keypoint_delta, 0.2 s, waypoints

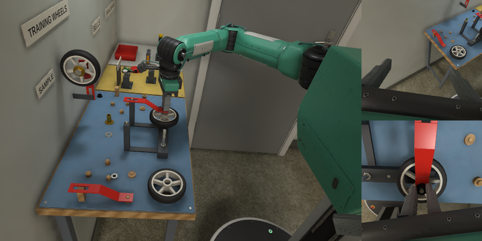R 6 486 713, -1 100 0, -25 0 97, 16. L 172 205 82, -72 59 37, 56 18 81, 110. Base. Camera 1413, 8 61 79, 99 -13 0

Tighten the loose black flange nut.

R500501501485499514514499483 L500500500500500501500500501 B500500500
